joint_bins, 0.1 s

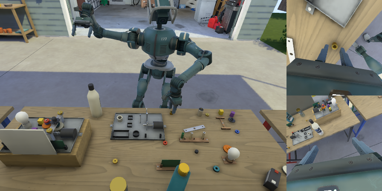R joints 121 86 -72 100 -87 92 -169, 426 -467 408, 72 7 -69, 10 -100 0, 110. L joints 95 32 -109 66 -79 77 -22, 580 234 44, 0 -1 -100, -82 -58 1, 38. Torso joints 323. Base. Camera 1365 256 743, -76 -22 -61, -29 96 2

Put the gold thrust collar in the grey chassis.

128 128 128 128 128 128 128 255 126 128 128 128 127 125 128 87 128 128 128 128
